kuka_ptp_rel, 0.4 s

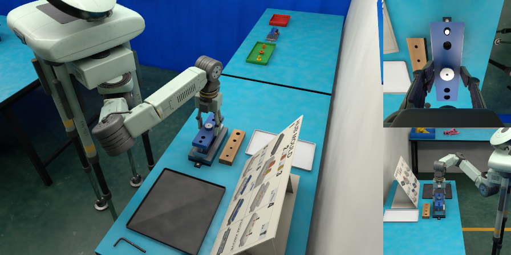R joints 35 107 -68 123 -64 99 -20, 536 188 903, 0 0 -100, -91 -41 0, 56. Torso joints 543. Base. Camera 1137 -389 1620, -59 48 -65, 66 75 -4

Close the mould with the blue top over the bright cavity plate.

PTP_REL {A1 0.11, A2 -1.38, A3 -2.41, A4 1.89, A5 -2.32, A6 -1.78, A7 0.59}
GRIP(45.9)
